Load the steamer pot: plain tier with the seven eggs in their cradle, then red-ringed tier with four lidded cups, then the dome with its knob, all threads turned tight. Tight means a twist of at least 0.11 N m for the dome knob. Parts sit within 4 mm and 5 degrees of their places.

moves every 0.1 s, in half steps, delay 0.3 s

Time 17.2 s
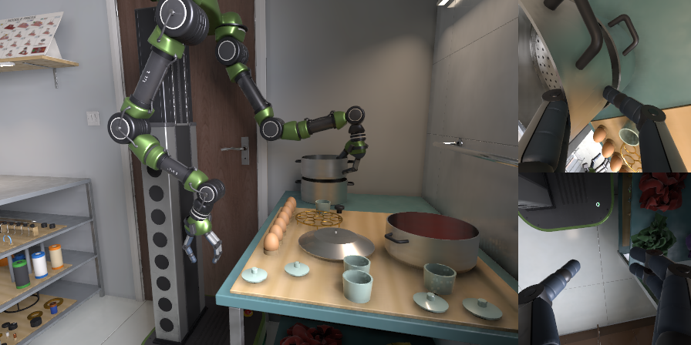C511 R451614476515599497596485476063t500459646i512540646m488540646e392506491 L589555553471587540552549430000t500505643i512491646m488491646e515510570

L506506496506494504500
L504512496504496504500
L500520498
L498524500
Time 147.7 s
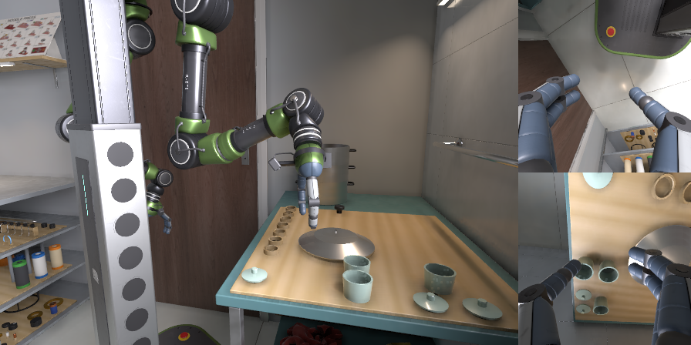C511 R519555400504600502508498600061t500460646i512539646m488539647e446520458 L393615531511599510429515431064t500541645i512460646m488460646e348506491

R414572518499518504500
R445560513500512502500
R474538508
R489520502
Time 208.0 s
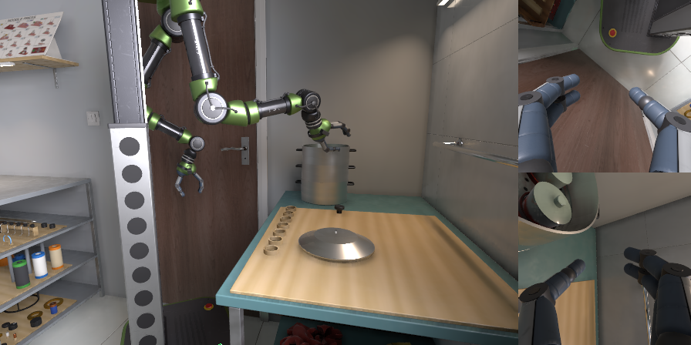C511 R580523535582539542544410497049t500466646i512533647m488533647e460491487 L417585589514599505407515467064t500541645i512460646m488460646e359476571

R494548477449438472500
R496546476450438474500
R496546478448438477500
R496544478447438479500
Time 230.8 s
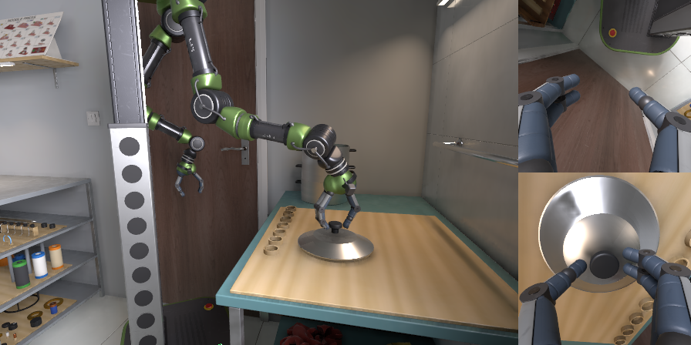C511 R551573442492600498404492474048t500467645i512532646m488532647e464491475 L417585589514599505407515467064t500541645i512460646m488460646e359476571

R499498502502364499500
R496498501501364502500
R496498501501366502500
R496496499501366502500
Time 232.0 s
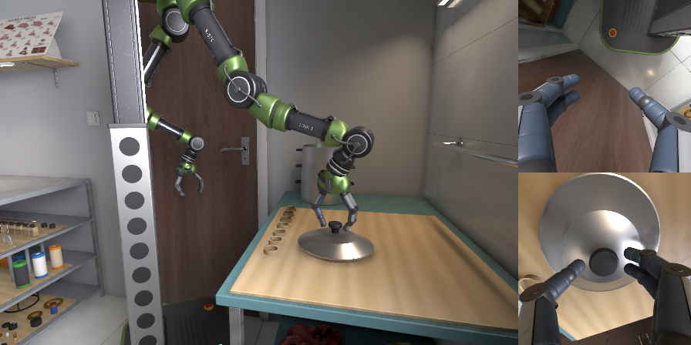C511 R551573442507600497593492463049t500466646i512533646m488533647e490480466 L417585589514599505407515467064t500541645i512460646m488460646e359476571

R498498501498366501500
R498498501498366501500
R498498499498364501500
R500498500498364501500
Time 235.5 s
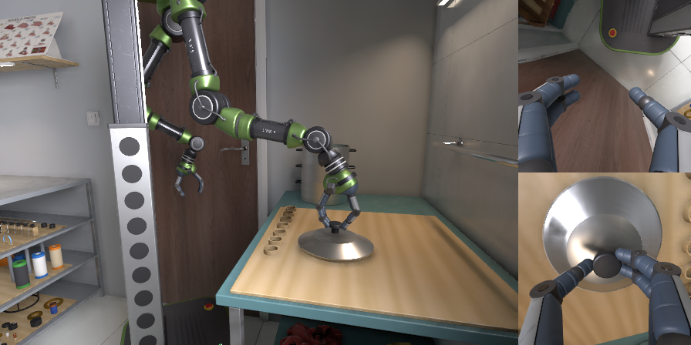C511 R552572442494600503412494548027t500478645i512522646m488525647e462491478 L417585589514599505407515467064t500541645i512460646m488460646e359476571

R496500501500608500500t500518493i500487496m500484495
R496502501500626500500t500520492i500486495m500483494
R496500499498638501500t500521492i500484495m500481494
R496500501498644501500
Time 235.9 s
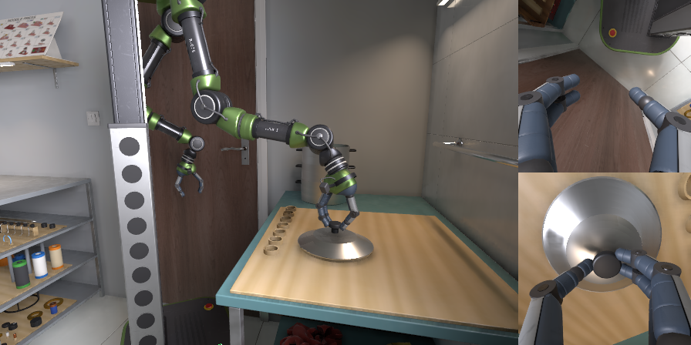C511 R551572442495600505430492571027t500479645i512522646m488525647e463491478 L417585589514599505407515467064t500541645i512460646m488460646e359476571

R496500501498646501500
R496500501501646502500
R499500502501646502500
R497500503501646502500
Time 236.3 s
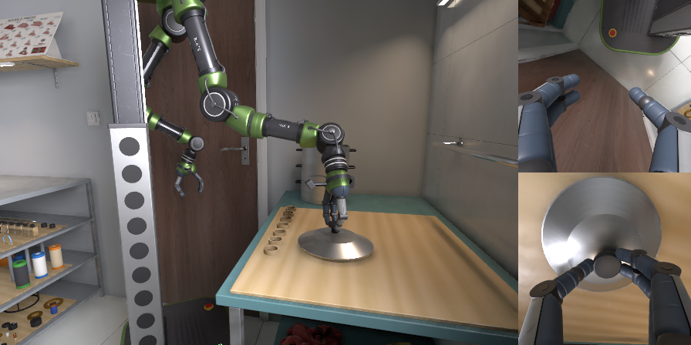C511 R551572442502600507511493599027t500479645i512522646m488525647e474488476 L417585589514599505407515467064t500541645i512460646m488460646e359476571

R497500503501646502500
R497500503502646501500
R497500503502646501500
R499500504502646501500
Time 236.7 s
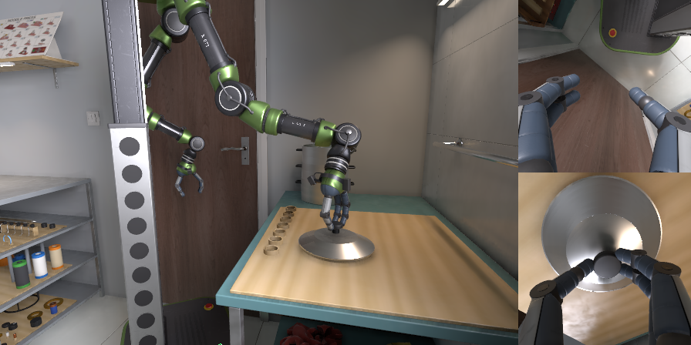C511 R551572442507600503582492556027t500479645i512522646m488525647e485484472 L417585589514599505407515467064t500541645i512460646m488460646e359476571

R499500504502646501500
R499500504504646499500
R499500504504646499500
R499500502504646499500
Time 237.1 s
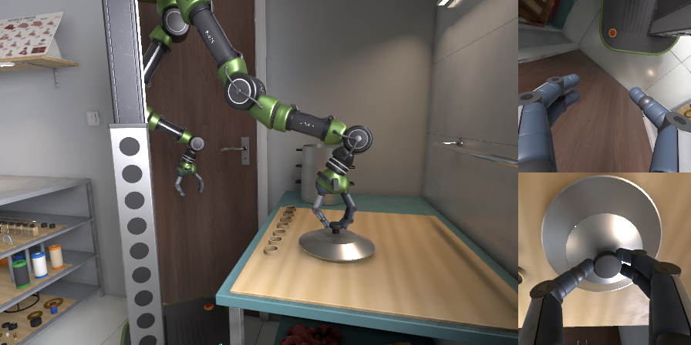C511 R551572443507600496596492475027t500479645i512522646m488525647e490480467 L417585589514599505407515467064t500541645i512460646m488460646e359476571

R501500502504646499500
R501500502501646498500
R501500502501648498500
R501500502501648498500
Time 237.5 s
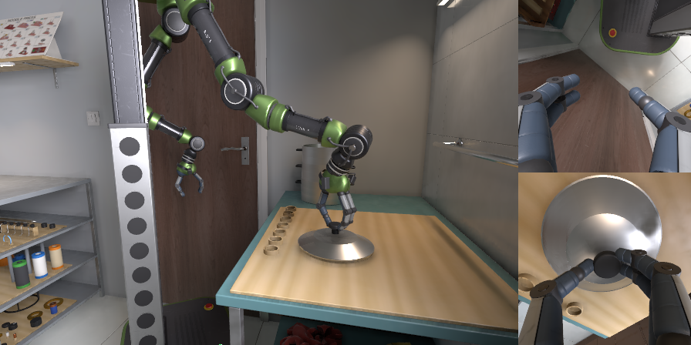C511 R551573443503600493553492416027t500479645i512522646m488525647e486482465 L417585589514599505407515467064t500541645i512460646m488460646e359476571

R501500502501648496500
R502500499501646496500
R500500500499646496500
R500500500499640496500
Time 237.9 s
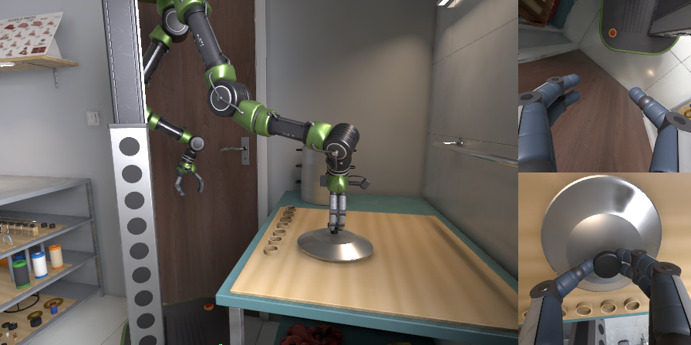C511 R551573442496600493471492405027t500479645i512522646m488525647e476486468 L417585589514599505407515467064t500541645i512460646m488460646e359476571

R500500500499634496500
R502500499499616496500
R502500499499596496500
R502500499499566496500
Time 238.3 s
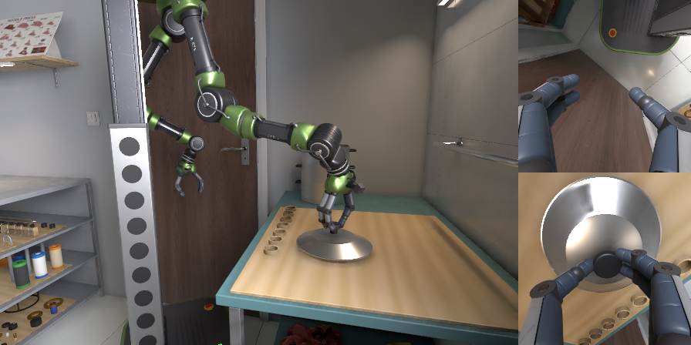C511 R551573442492600497409491460027t500479645i512522646m488525647e466490473 L417585589514599505407515467064t500541645i512460646m488460646e359476571

hold
hold
hold
Rt500519493i500483494
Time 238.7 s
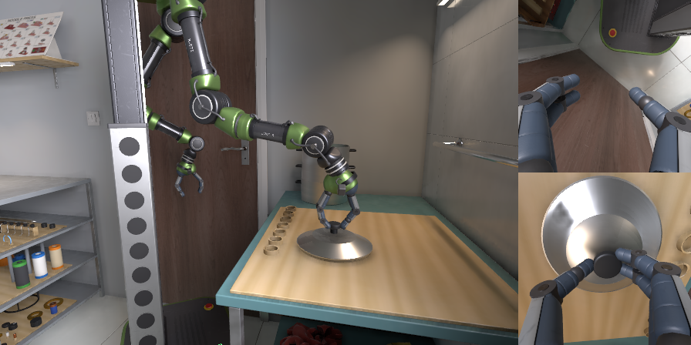C511 R551573442493600502402492519027t500479645i512522646m488525647e462491477 L417585589514599505407515467064t500541645i512460646m488460646e359476571

Rt500518493i500484494m500481494
R501500502t500509498i500492498m500491498
R499500502t500499500i500500501m500500501
Rt500499500i500502500m500502500
R497502503500496500500t500498500i500503500m500503500
R499502502500482500500t500497499i500504499m500504499
R499500502500462500500t500490500i500509500m500508500
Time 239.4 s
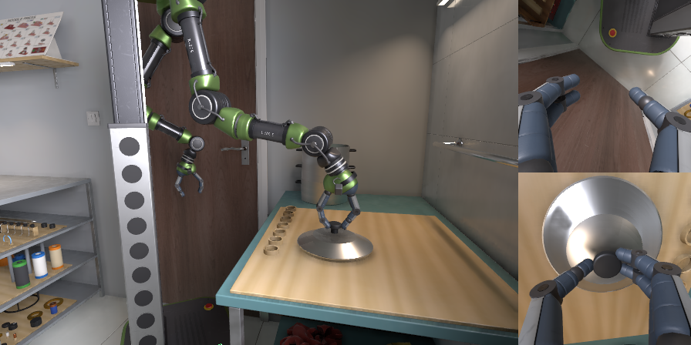C511 R552572442494600502403493524029t500478645i512523647m488526647e462491477 L417585589514599505407515467064t500541645i512460646m488460646e359476571

R499498502500432500500t500488500i500509500m500505500
R499498502500404500500t500491500i500506500m500503500
R499498502500382500500t500497500
R499498502500370500500
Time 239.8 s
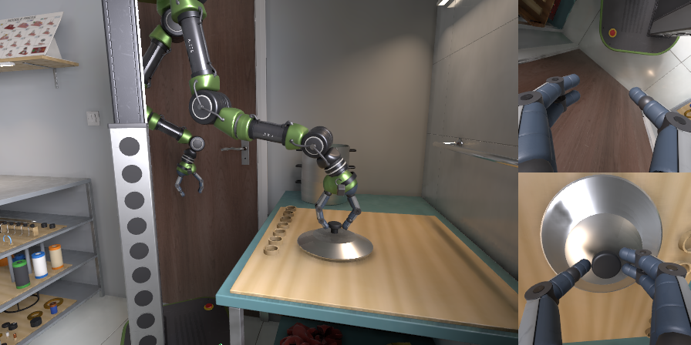C511 R551573442493600501401493511041t500471645i512529646m488532647e462491477 L417585589514599505407515467064t500541645i512460646m488460646e359476571

R501498502500366500500
R501498502502364499500
R500498500502364499500
R498498501502364499500
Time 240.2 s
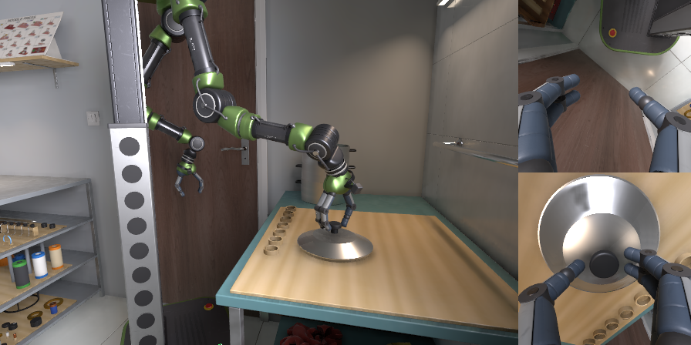C511 R551573443494600495422492438050t500466645i512533646m488533647e468489472 L417585589514599505407515467064t500541645i512460646m488460646e359476571

R496498501502364499500
R496496501501364502500
R496496501501364502500
R496496501499366502500
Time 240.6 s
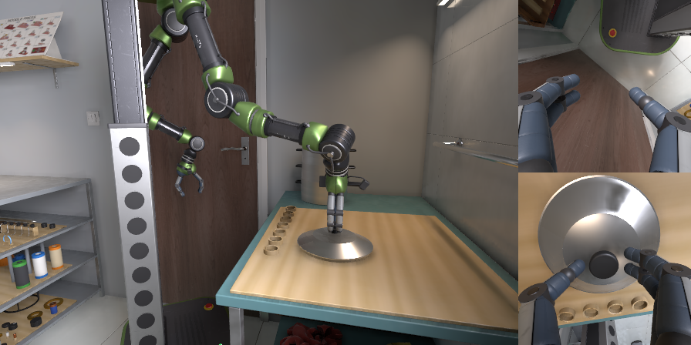C511 R551573443499600493481493402049t500466645i512533646m488533647e475487468 L417585589514599505407515467064t500541645i512460646m488460646e359476571

R496498499499366502500
R496498499499364502500
R498498499499364502500
R498498499501364502500
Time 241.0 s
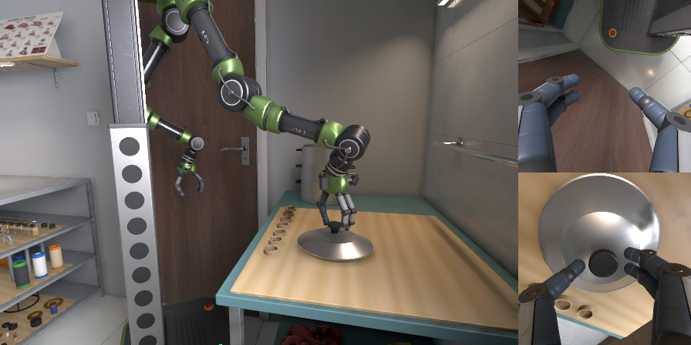C511 R551573443505600495565492424049t500466645i512533646m488533647e487481465 L417585589514599505407515467064t500541645i512460646m488460646e359476571

R498498501500366500500
R498498499500366500500
R498498501498364501500
R498496501498364501500
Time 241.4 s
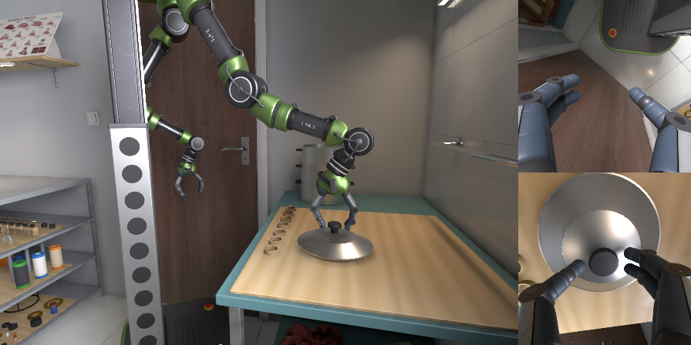C511 R551573442507600500600493494049t500466645i512533646m488533647e490480468 L417585589514599505407515467064t500541645i512460646m488460646e359476571

R498496501498364501500
R498498501498366499500
R499498498498366499500
R500498500499364498500
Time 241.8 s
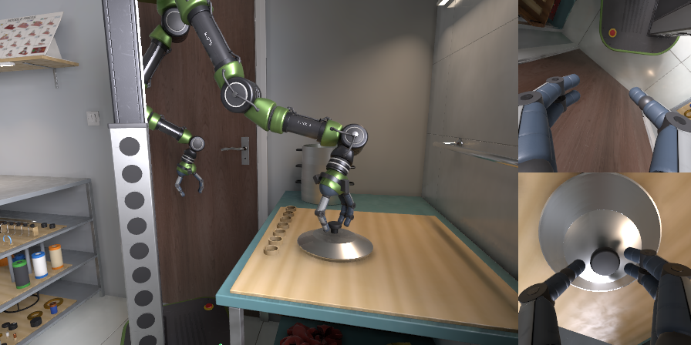C511 R551573442506600505580492560049t500466645i512533646m488533647e486483472 L417585589514599505407515467064t500541645i512460646m488460646e359476571

R500498500499364498500
R501500502499364498500
R501500502499368498500
R501498502499372498500
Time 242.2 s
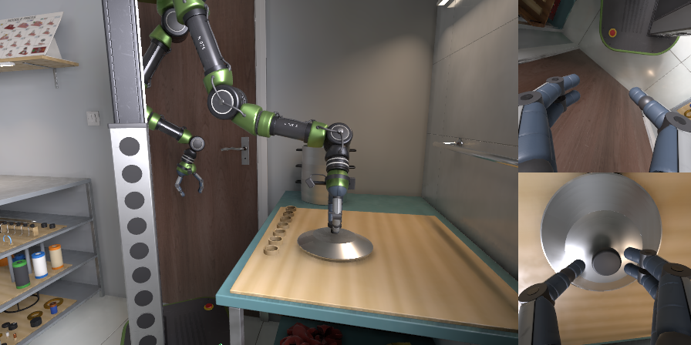C511 R551572442500600508502492600049t500466645i512533646m488533647e472489476 L417585589514599505407515467064t500541645i512460646m488460646e359476571

R500498500499382498500
R500498500499400496500
R502498499499426496500
R500498500499458498500
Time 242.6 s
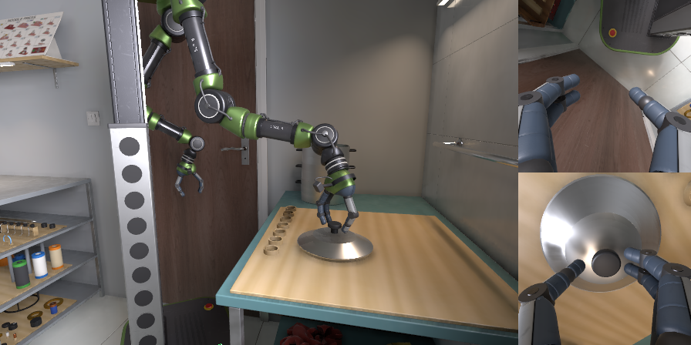C511 R551573442494600506439492579049t500466645i512533646m488533647e466490478 L417585589514599505407515467064t500541645i512460646m488460646e359476571

hold
hold
hold
Rt500502500i500498500m500497499
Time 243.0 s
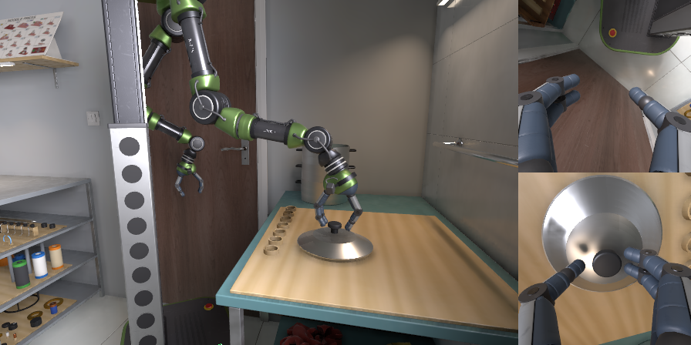C511 R552572442494600503412493548049t500466645i512533646m488533647e462491478 L417585589514599505407515467064t500541645i512460646m488460646e359476571

Rt500504500i500495500m500495499
Rt500504500m500495500
Rt500504500i500495500m500496500
Rt500504500i500495500m500496500
Rt500504500i500495500m500495500
Rt500504500i500495500
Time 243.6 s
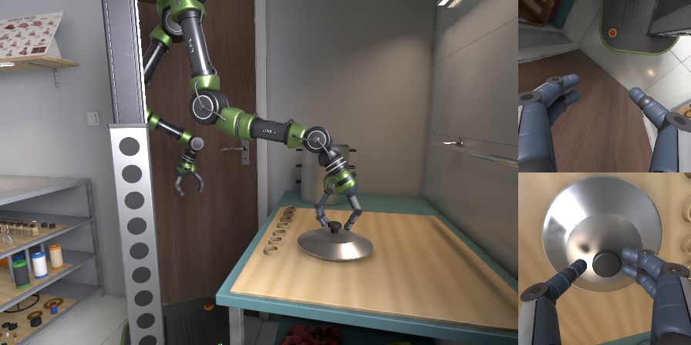C511 R551572442494600503412493547043t500469645i512529646m488529646e462491478 L417585589514599505407515467064t500541645i512460646m488460646e359476571

Rt500504500i500495500m500501500
Rt500504500i500495500m500501500
Rt500504500i500501500
Rt500501500i500498500m500498500
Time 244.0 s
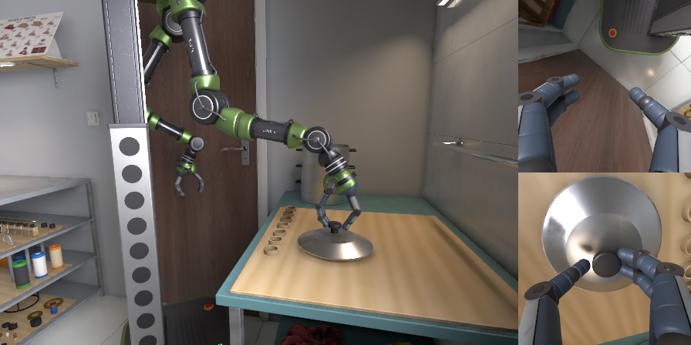C511 R551572442494600503412493547033t500474645i512524647m488525647e462491478 L417585589514599505407515467064t500541645i512460646m488460646e359476571

Rt500508498i500492498m500492499
Rt500514495i500486496m500487497
hold
Rt500514495i500486496m500488497
R498500501500504500500
R498500501500510500500
R498502501500528500500i500487496
R498502499500548500500
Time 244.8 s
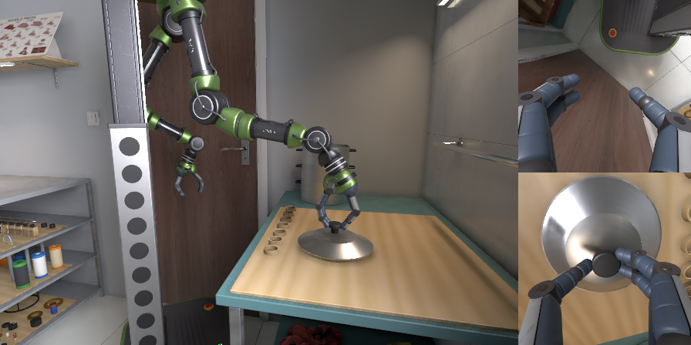C511 R551572442494600503412493547028t500477645i512522647m488524646e462491478 L417585589514599505407515467064t500541645i512460646m488460646e359476571

R496502499500576500500t500515495i500486496
R496502499500600500500t500517494i500485495m500486496
R496502499500620500500t500519493i500483494m500484495
R496502499500634500500t500520492i500482494
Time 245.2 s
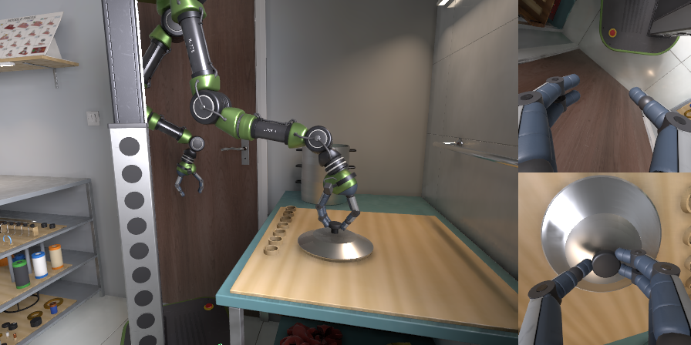C511 R551572442494600504419493559028t500477645i512521647m488524646e463491478 L417585589514599505407515467064t500541645i512460646m488460646e359476571

R496502499498642501500
R496502499498646501500
R496502499499646502500
R496500499499646502500
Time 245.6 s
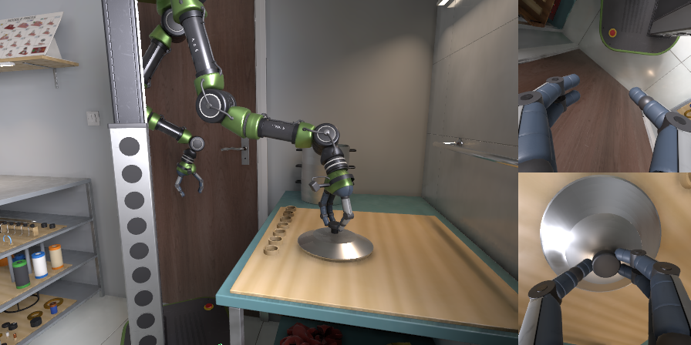C511 R551573442498600508471492595027t500478645i512521647m488523646e468490477 L417585589514599505407515467064t500541645i512460646m488460646e359476571

R494500502501646502500
R494502502501646502500
R495502503501646502500
R495500503501646502500
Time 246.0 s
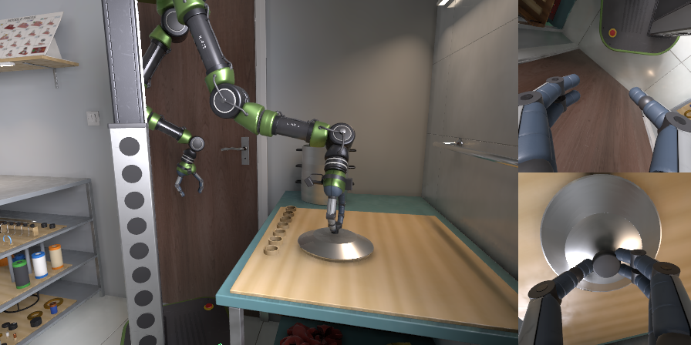C511 R550573442505600506553492585027t500478644i512521647m488524646e479486475 L417585590514599505407515467064t500541645i512460646m488460646e359476571

R495500503502646501500
R497502503502646501500
R497500505504646501500
R497500505504646501500
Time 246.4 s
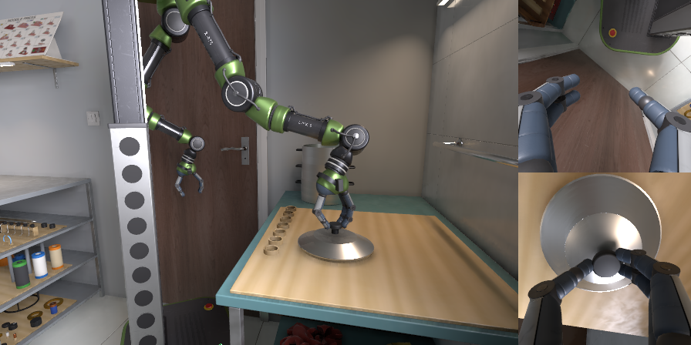C511 R550573443508600499600492505027t500478644i512521647m488524646e489481469 L417585589514599505407515467064t500541645i512460646m488460646e359476571

R497502505504646499500
R499502504502646499500
R499502504502648499500
R501500502502648499500
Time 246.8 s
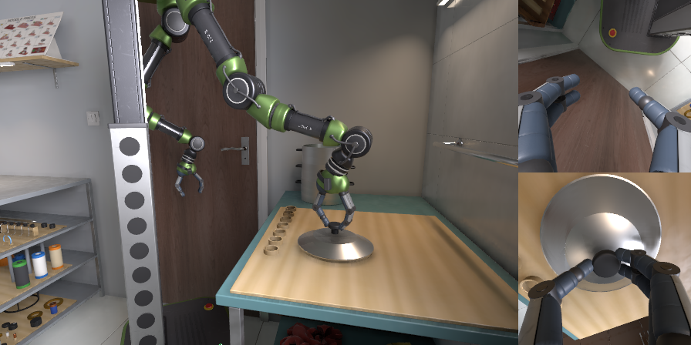C511 R551573443506600494576492435027t500478644i512521647m488524646e488481466 L417585589514599505407515467064t500541645i512460646m488460646e359476571

R501502502503648497500
R501502502501646498500
R501502502501646498500
R500502500501646498500
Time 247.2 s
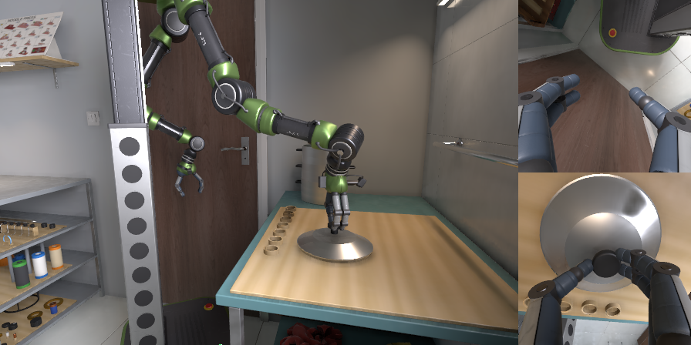C511 R551573443499600492500492400027t500478644i512521647m488524646e480485467 L417585589514599505407515467064t500541645i512460646m488460646e359476571

R500502500499644496500
R500502500499638496500
R500500500499626496500
R501500502499604496500
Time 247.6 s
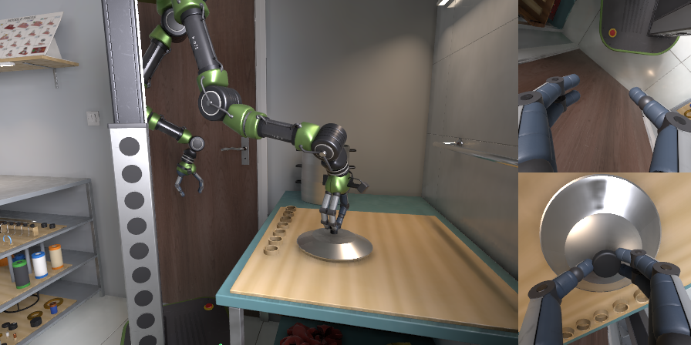C511 R551573442493600496418492443027t500478644i512521647m488524646e467490473 L417585589514599505407515467064t500541645i512460646m488460646e359476571

R502500501499578496500
R502500501499546496500
hold
hold
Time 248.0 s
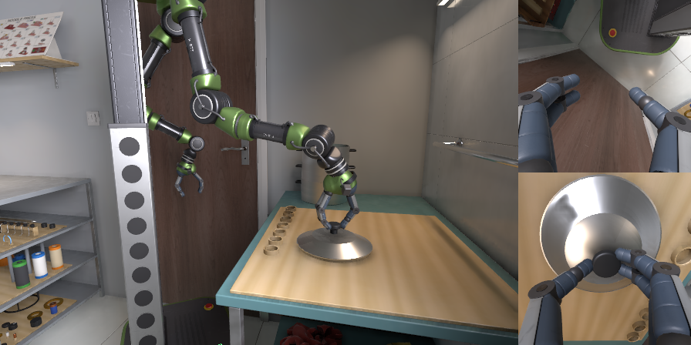C511 R551573442492600501400492504027t500478644i512521647m488524646e463491476 L417585589514599505407515467064t500541645i512460646m488460646e359476571

hold
R498500501500500500500t500517494i500483494m500485495
R496500501t500508498i500492498m500493498
R496500501500498500500t500499500i500501500m500501500
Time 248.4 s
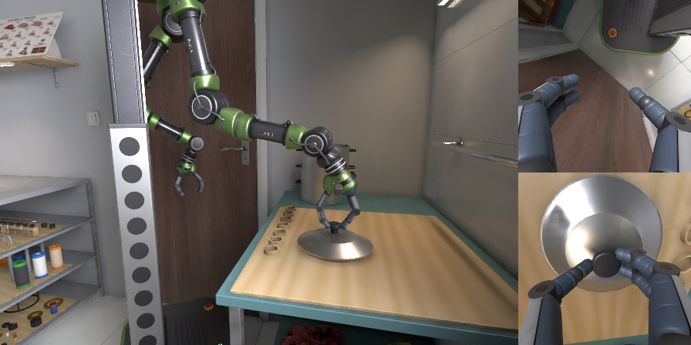C511 R551573442493600502403493524027t500478644i512521647m488523646e462491477 L417585589514599505407515467064t500541645i512460646m488460646e359476571

R496502501500492500500t500499500i500502500m500502500
R498502501500474500500t500498500i500503500m500503500
R496502501500452500500t500497500i500504500m500504500
R497500503500422500500t500491500i500510500m500508500
R499498502500400500500t500490500m500506500
R501496502500386500500t500490500
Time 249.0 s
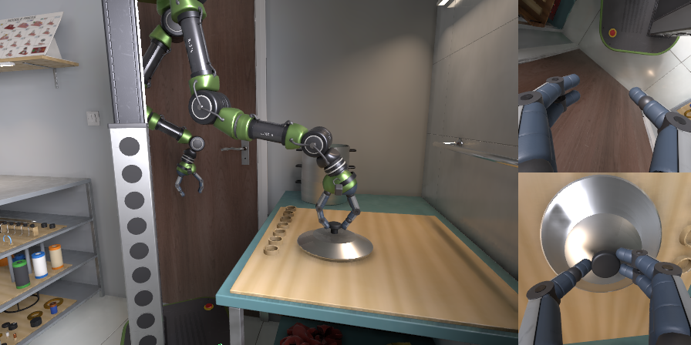C511 R551573442493600502402493519032t500475645i512523647m488525646e462491477 L417585589514599505407515467064t500541645i512460646m488460646e359476571

R501496502499382498500t500497500m500502500
R501498502501380498500
R499498502502380499500t500502501
R500498500502380499500
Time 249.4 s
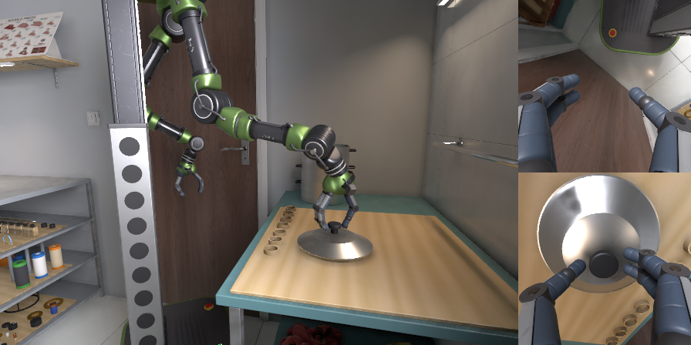C511 R551573443493600498406492468049t500465645i512532647m488532647e464490475 L417585589514599505407515467064t500541645i512460646m488460646e359476571

R498498501500382500500
R498498501500382500500
R496496501501384502500
R496496501501398502500
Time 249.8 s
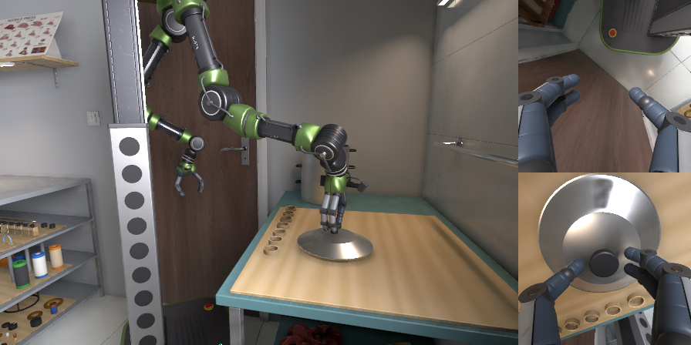C511 R551573443497600493457493410050t500466646i512533647m488533647e474487469 L417585589514599505407515467064t500541645i512460646m488460646e359476571

R496496501501418502500
R499498502501450502500
hold
R499498502500492500500
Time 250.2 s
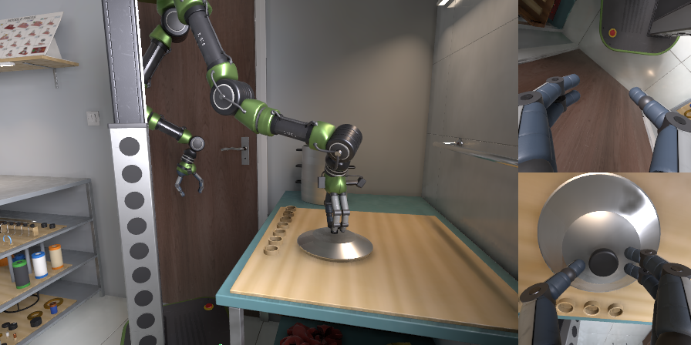C511 R551573443501600493515493401050t500466646i512533647m488533647e481484466 L417585589514599505407515467064t500541645i512460646m488460646e359476571

R498498501500498500500
hold
Rt500505500i500496500m500496500
Rt500506500i500495500m500495500
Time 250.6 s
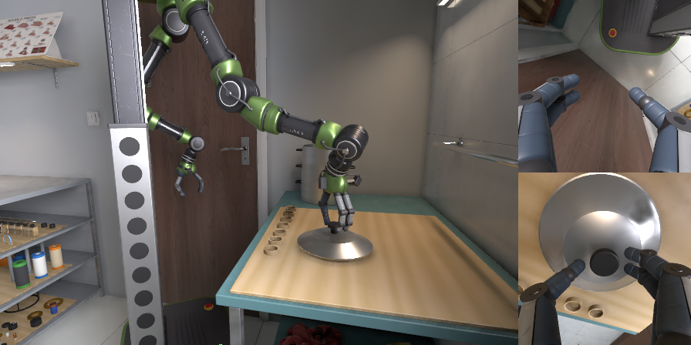C511 R551573443502600494536493407050t500466646i512533647m488533647e484483465 L417585589514599505407515467064t500541645i512460646m488460646e359476571

Rt500506500i500495500
Rt500506500i500495500m500495500
Rt500506500i500495500m500495500
Rt500506500i500495500m500495500
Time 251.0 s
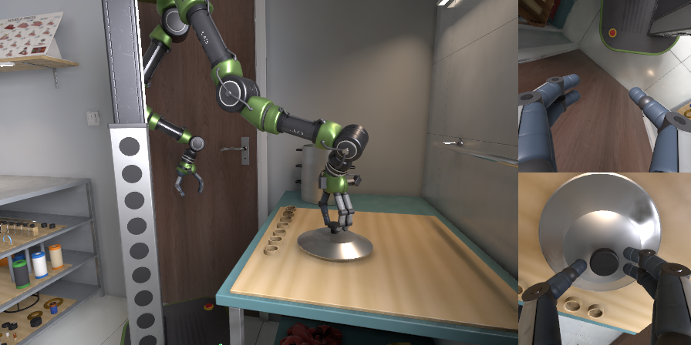C511 R551573443502600494537493407044t500469646i512531647m488530647e484483465 L417585589514599505407515467064t500541645i512460646m488460646e359476571

Rt500501499i500495500m500495500
Ri500495500m500495500
Ri500499500m500499500
Rt500512497i500493498m500494498
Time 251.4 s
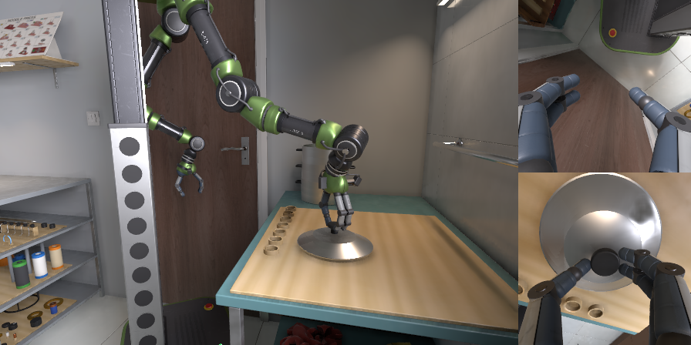C511 R551573443502600494537493407033t500475646i512525647m488525647e484483465 L417585589514599505407515467064t500541645i512460646m488460646e359476571

Rt500522493i500487496m500488496
Rt500528488i500481492m500482493
Rt500526489i500480493
R498500501500506500500i500479492m500481493
R498500501500514500500
R498500501500532500500
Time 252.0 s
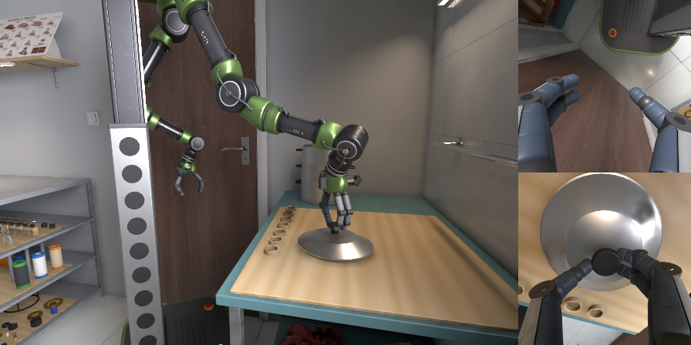C511 R550573443502600494537493407027t500478645i512523647m488522646e484483465 L417585589514599505407515467064t500541645i512460646m488460646e359476571

R498500501500552500500
R499500502500580500500
R499502502500602500500
R499502502499618498500
